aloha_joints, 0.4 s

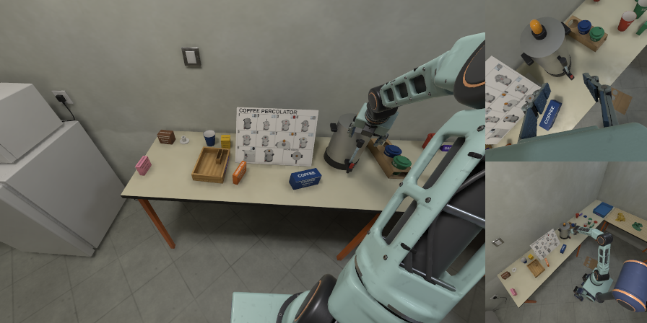R joints 42 27 22 99 -40 25 -137, 608 -304 316, 47 -34 -81, -58 -81 0, 80. Torso joints 412. Base. Camera 1 138 771, 71 3 -71, 4 -100 0
[0.729, 0.471, 0.377, 1.733, -0.698, 0.434, -2.399, 0.58, 0.412, 0.000, 0.000, 0.000]

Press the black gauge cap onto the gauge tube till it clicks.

done
